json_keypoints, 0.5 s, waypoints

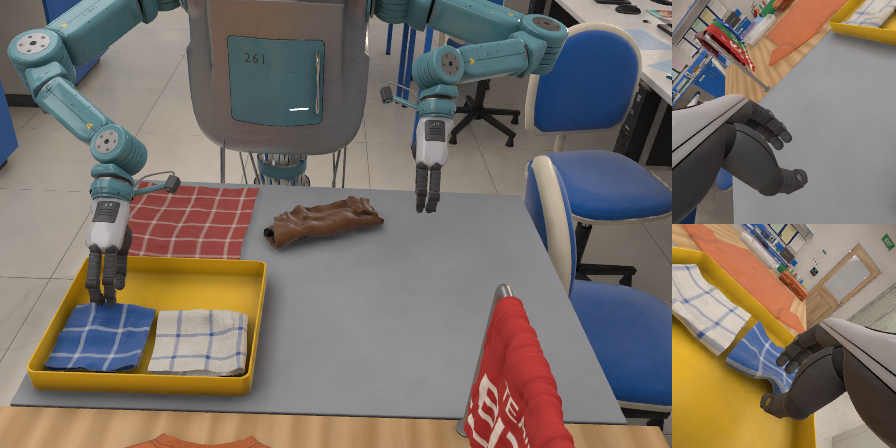R 665 -204 49, 28 0 -96, 96 0 28, 40, tips 15 19 124, 21 74 125, 4 75 126. L 471 283 122, 2 0 -100, -100 -1 -2, 40, tips 15 -19 124, 21 -74 125, 4 -74 125. Base. Camera 1394 117 685, -83 2 -56, -1 100 5
{"right": {"points": [631.4, -203.4, 164.2, 636.1, -203.9, 40.6, 693.9, -204.0, 57.4], "thumb": [15.1, 19.0, 124.1], "index": [20.9, 73.9, 125.4], "middle": [4.1, 74.5, 125.6]}, "left": {"points": [468.1, 283.5, 242.3, 440.9, 283.0, 121.7, 500.4, 283.4, 123.0], "thumb": [15.1, -19.5, 123.9], "index": [20.8, -73.9, 125.1], "middle": [4.2, -74.2, 125.4]}, "base": [0.0, 0.0, 0.000]}

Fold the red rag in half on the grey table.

{"right": {"points": [630.6, -195.7, 207.4, 610.1, -196.9, 83.8, 681.8, -196.5, 93.0], "thumb": [15.1, 13.0, 124.1], "index": [20.9, 79.9, 125.5], "middle": [4.1, 80.5, 125.6]}, "left": {"points": [476.8, 223.2, 236.7, 442.5, 223.7, 116.3, 513.9, 222.0, 117.2], "thumb": [15.1, -13.5, 123.9], "index": [20.9, -79.9, 125.1], "middle": [4.2, -80.2, 125.4]}}
